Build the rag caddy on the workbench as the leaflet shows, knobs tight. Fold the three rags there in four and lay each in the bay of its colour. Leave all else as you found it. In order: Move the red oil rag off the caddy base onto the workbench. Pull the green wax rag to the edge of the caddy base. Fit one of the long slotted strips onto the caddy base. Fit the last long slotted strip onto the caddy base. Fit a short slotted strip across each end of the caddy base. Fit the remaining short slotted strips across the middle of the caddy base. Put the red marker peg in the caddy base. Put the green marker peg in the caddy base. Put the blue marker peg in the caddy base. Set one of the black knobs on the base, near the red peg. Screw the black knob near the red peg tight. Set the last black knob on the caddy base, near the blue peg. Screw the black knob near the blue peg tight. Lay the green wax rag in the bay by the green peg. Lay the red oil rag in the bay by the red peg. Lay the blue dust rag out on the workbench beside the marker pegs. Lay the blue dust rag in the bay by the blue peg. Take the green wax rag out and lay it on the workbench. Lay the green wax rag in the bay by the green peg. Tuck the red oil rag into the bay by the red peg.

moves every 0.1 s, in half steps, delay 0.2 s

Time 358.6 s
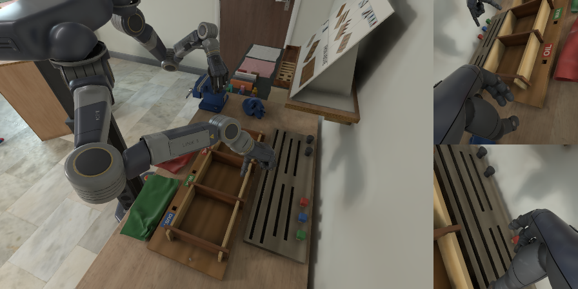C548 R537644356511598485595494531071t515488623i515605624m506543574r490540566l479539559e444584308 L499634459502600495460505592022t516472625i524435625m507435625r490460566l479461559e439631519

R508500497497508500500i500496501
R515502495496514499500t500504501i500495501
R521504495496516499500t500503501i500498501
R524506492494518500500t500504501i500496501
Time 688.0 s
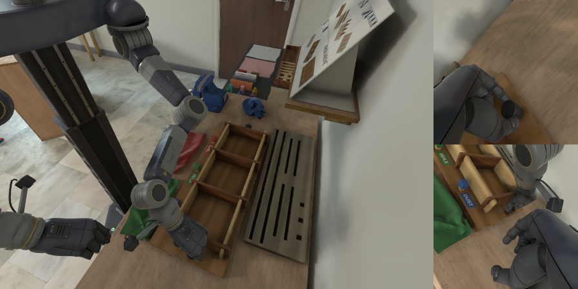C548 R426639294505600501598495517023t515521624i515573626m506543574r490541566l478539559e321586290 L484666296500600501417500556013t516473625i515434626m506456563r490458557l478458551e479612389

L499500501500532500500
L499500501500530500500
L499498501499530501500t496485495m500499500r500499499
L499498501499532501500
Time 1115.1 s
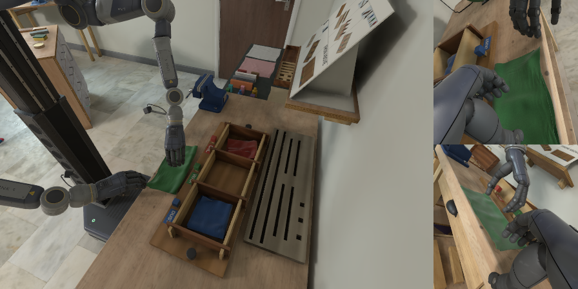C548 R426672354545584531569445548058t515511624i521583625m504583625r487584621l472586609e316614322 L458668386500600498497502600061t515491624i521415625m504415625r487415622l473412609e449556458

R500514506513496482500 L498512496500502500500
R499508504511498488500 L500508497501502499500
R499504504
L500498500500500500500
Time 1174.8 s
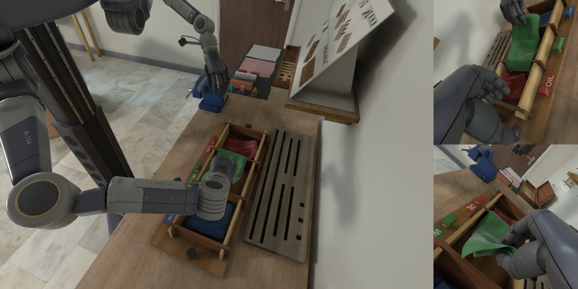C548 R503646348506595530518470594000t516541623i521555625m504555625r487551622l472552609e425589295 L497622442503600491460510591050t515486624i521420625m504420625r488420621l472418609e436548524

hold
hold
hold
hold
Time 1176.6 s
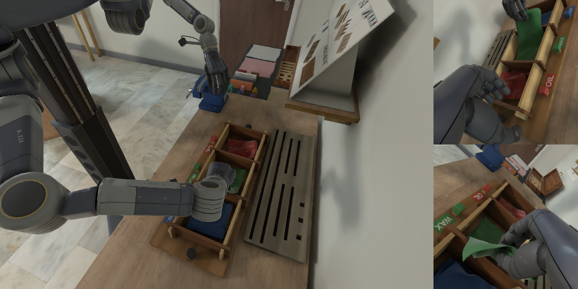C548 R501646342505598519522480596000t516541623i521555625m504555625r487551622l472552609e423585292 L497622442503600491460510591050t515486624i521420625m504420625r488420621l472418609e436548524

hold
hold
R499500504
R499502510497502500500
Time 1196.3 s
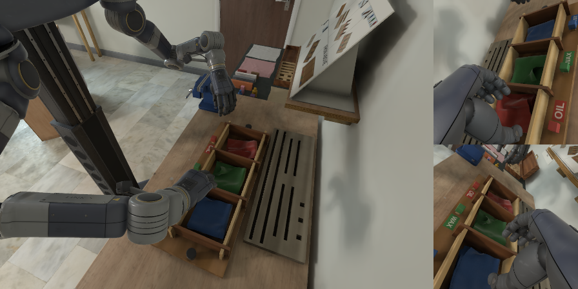C548 R486632324510598519543479588060t515510625i521584625m504585625r488585622l473587609e398578280 L503626414502600493466507594050t515486624i521420625m504420625r488420621l472418609e450618490

Le491536441
Le492528442
Le493524445
L498502496e496516459
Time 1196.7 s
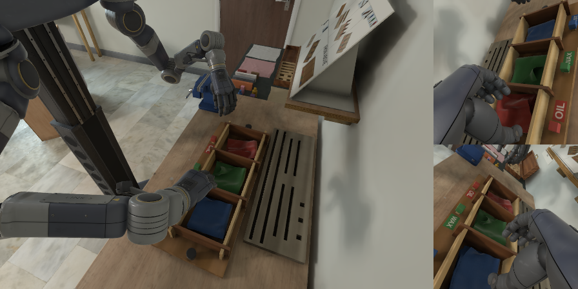C548 R486632324510598519543479588060t515510625i521584625m504585625r488585622l473587609e398578280 L503626414502600493466507594050t515486624i521420625m504420625r488420621l472418609e447626476

L499506486e503506479
L501510474501502499500
L504514466503504500500
L505518461e513500482
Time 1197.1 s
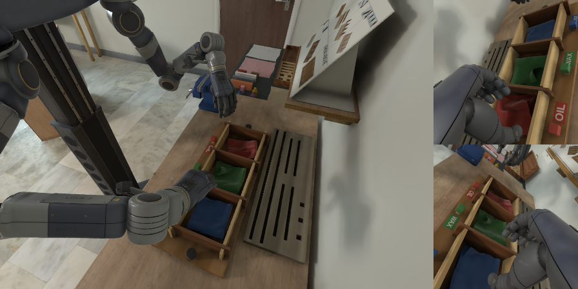C548 R486632324510598519543479588060t515510625i521584625m504585625r488585622l473587609e398578280 L503628411502600494467507594050t515486624i521420625m504420625r488420621l472418609e447628470

R499498501 L505518456500504500500
L503518457500504500500
L505518459501502499500
L505518459501502499500
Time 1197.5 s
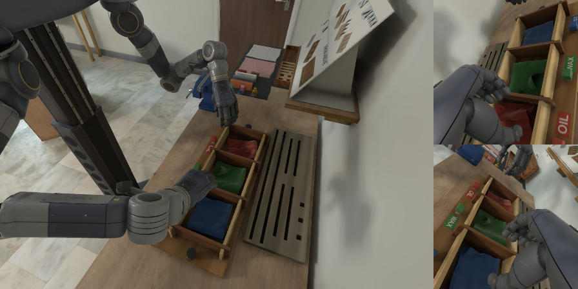C548 R486632324510598519543479588060t515510625i521584625m504585625r488585622l473587609e398578280 L505632401501600495469505595050t515486624i521420625m504420625r488420621l472418609e450628467

L505518459500504500500
L505518459500504500500
L505518459
L505518459503502500500
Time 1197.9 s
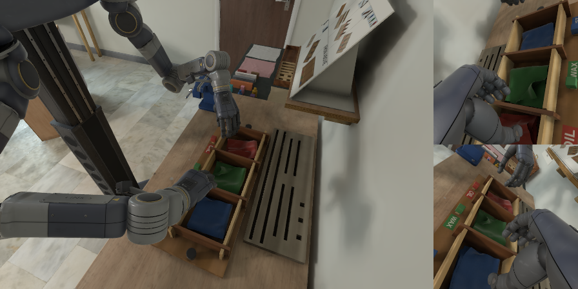C548 R486631324510598519543479588060t515510625i521584625m504585625r488585622l473587609e398578280 L506636392501600496472504596050t515486624i521420625m504420625r488420621l472418609e454627465

L502518459501504501500
L503518457500504500500
L505518459
L504522463500502500500
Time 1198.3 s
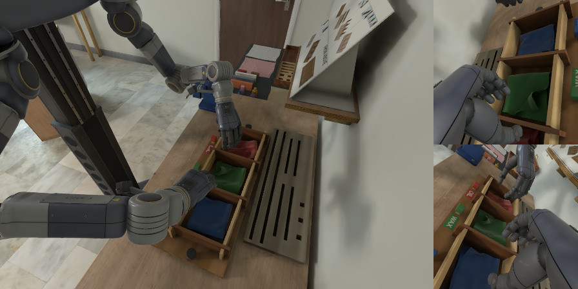C548 R486632324510598519543479588060t515510625i521584625m504585625r488585622l473587609e398578280 L507641382500600498474502597050t515486624i521420625m504420625r488420621l472418609e458625461

L504528466500504500500
L504534471
L502538477
L500542482
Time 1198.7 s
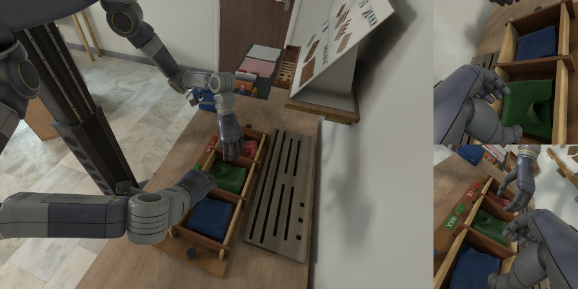C548 R486632324510598519543479588060t515510625i521584625m504585625r488585622l473587609e398578280 L509646375500600498476502597050t515486624i521420625m504420625r488420621l472418609e461624459

L501542484
L501542487
L502544486
L501538487
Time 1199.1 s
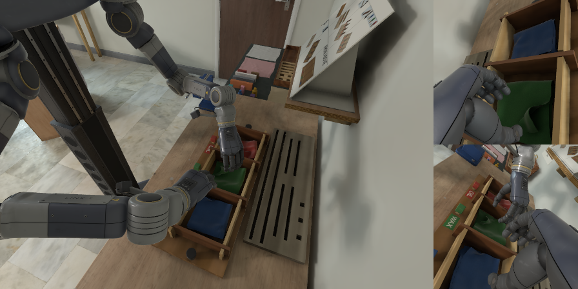C548 R486631324510598519543479588060t515510625i521584625m504585625r488585622l473587609e397578280 L509656370500600498476502597050t515486624i521420625m504420625r488420621l472418609e460625456

L500528492
L498516496
hold
hold
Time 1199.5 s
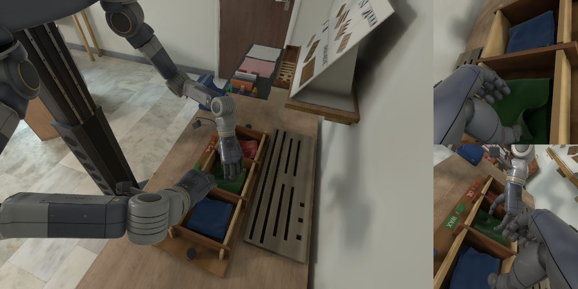C548 R486632324510598519543479588060t515510625i521584625m504585625r488585622l473587609e397578280 L510663367500600498476502597050t515486624i521420625m504420625r488420621l472418609e459625455

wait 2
L500498503
L500498506
L500498506
hold
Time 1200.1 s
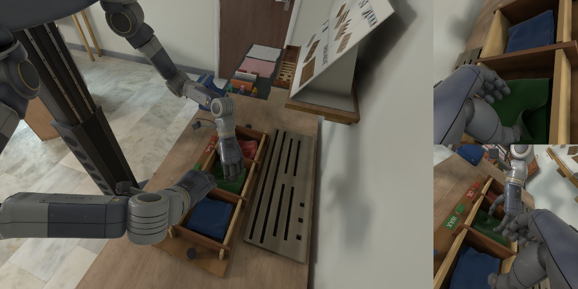C548 R486632324510598519543479588060t515510625i521584625m504585625r488585622l473587609e397578280 L510663368500600498476502597050t515486624i521420625m504420625r488420621l472418609e459625455

hold
L499504501
L499510501
L499514501
L499514501
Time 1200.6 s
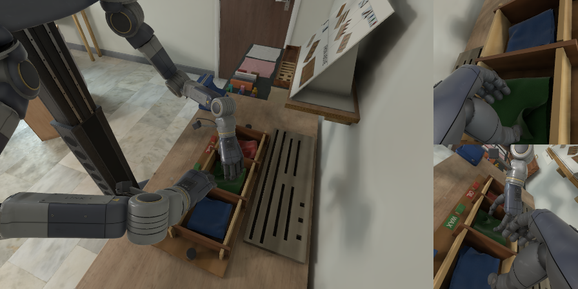C548 R486632324510598519543479588060t515510625i521584625m504585625r488585622l473587609e397578280 L510664368500600498476502597050t515486624i521420625m504420625r488420621l472418609e459625455

L497514503
L497512503
L499512504
L499512501
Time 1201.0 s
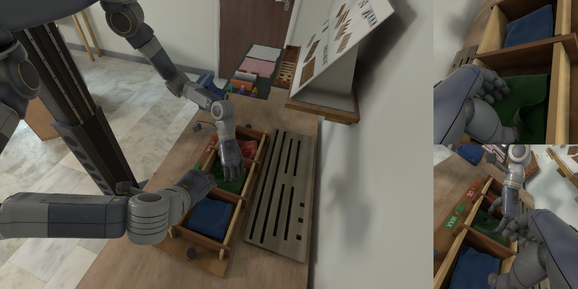C548 R486632324510598519543479588060t515510625i521584625m504585625r488585622l473587609e397578280 L510667368500600498476502597050t515486624i521420625m504420625r488420621l472418609e458626455

L499508501
hold
hold
hold
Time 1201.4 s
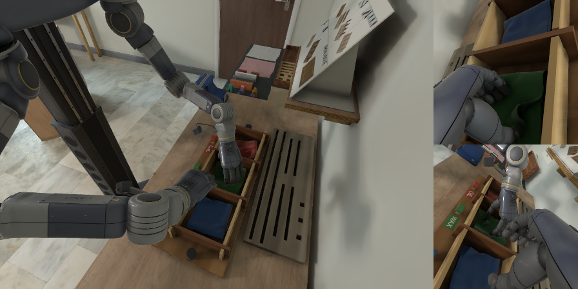C548 R486632324510598519543479588060t515510625i521584625m504585625r488585622l473587609e397578280 L510670368500600498476502597050t515486624i521420625m504420625r488420621l472418609e457626455

hold
L499502501
L499504501
L497504503
L497504503
L499506501
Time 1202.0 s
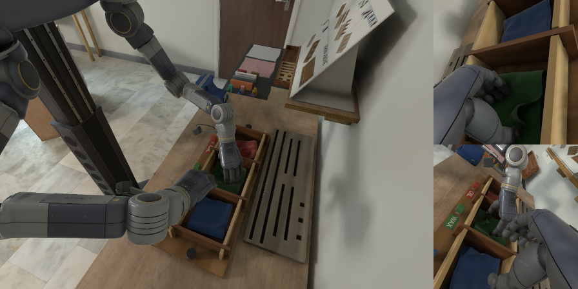C548 R486631324510598519543479588060t515510625i521584625m504585625r488585622l473587609e397578280 L510670368500600498476502597050t515486624i521420625m504420625r488420621l472418609e457626455

hold
hold
L499504504500500500500
hold
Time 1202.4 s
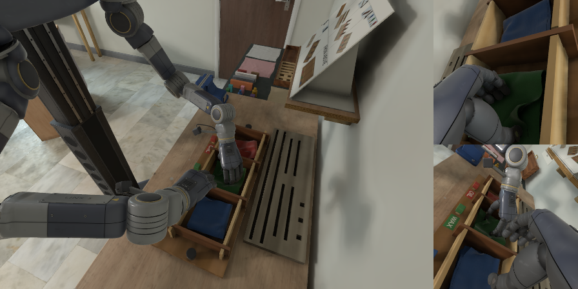C548 R486632324510598519543479588060t515510625i521584625m504585625r488585622l473587609e398578280 L510670368500600498476502597050t515486624i521420625m504420625r488420621l472418609e457626454

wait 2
Lt500502500i500498500m500498500r500498500l500498500
L498504506t500503500
Lt500505500i500497500m500497500r500497500l500498500
L498504509t500506500l500498500
L496504510t500509500i500496500m500496500r500496500l501499501
L496504510r500497500
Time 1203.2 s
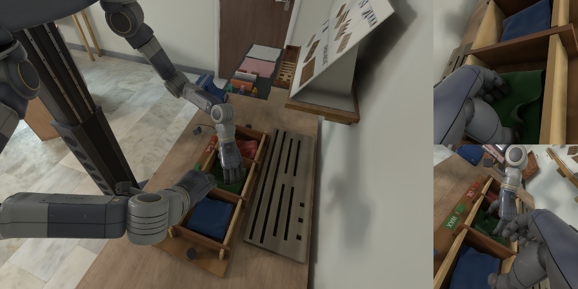C548 R486632324510598519543479588060t515510625i521584625m504585625r488585622l473587609e398578280 L510670368501600498476502597054t515487624i521418625m504418625r487417621l472415609e457626455

L498504509t500510500i500496500m500496500r500496500l500496500
L498504509
L498506509t501509500i500496500m500496500r500496500l500496499
L498506509
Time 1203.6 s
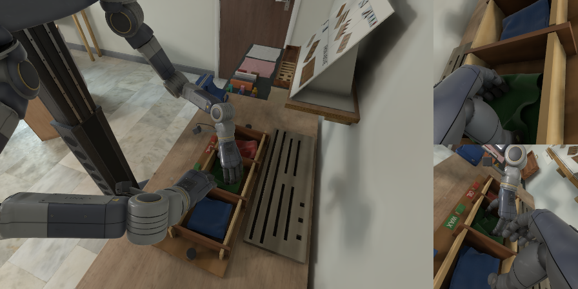C548 R486631324510598519543479588060t515510625i521584625m504585625r488585622l473587609e398578280 L510670369501600498476502597066t514495624i521413625m504414625r487413622l472410609e456627455

L496504510t501509500i500496500m500496500r500496500l500497499
L496506510
L498506509t501508499i500496500m500496500r500496500l500497499
L496506510
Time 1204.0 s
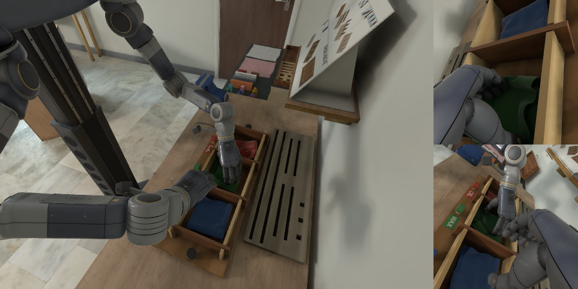C548 R486632324510598519543479588060t515510625i521584625m504585625r488585622l473587609e398578280 L509670370501600498476502597075t515500625i521410626m504410625r487409622l472407608e456627456

Lm500497500r500497500l500498499
Li500498500
Lt500504499m500498500r500498500
Lt500499500i500501500m500501500r500505500l500503501
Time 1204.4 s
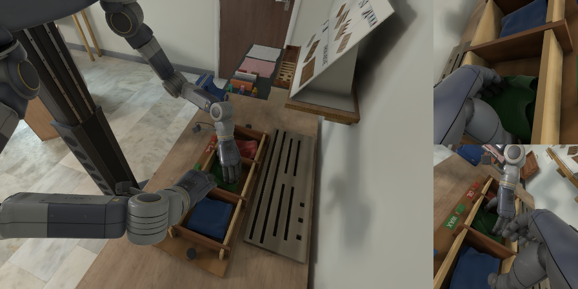C548 R486632324510598519543479588060t515510625i521584625m504585625r488585622l473587609e398578280 L509670371501600499476502597080t515502624i521407626m504407625r488406622l473407608e455627456

Lt500493501i500504500m500502500r500506500l500503501
Lt500489501i500505500m500504500
Lt500491501r500503500l499500500
Lt500494500i500501500r500502500l499500500
L500506503t500496500r500503500l499500499
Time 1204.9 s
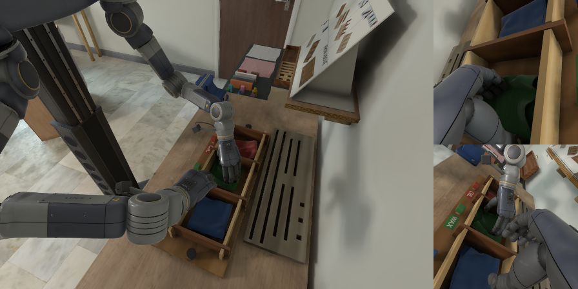C548 R486631324510598519543479588060t515510625i521584625m504585625r488585622l473587609e398578280 L509670371500600499476501597073t515498625i521411626m504410625r488412622l473413610e455627456

Lt500497500l500500499
Lm500501500r500502500
L500504500t500498500
L500504497
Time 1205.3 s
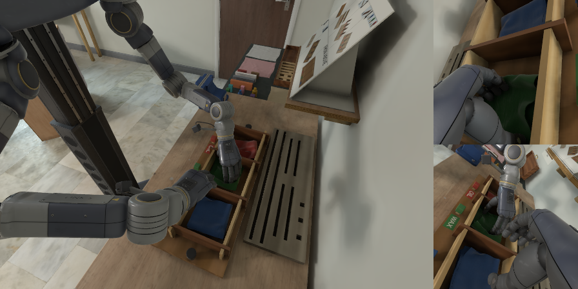C548 R486631324510598519543479588060t515510625i521584625m504585625r488585622l473587609e398578280 L509670371500600499476501597072t515498624i521411626m504411625r488415622l474417611e455627456

L500506494l499497498
L500504494r500501500l499497498
L500504492l499497498
L500506492l499497498
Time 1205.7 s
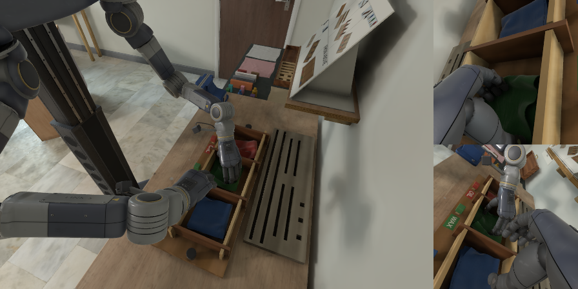C548 R486631324510598519543479588060t515510625i521584625m504585625r488585622l473587609e398578280 L509670370500600499476501597073t515500624i521411626m504412625r488416622l474417611e456627455

L500504492l499497498
L500504492t501496501l499497498
L501504493l499497498
L500504494l499497498
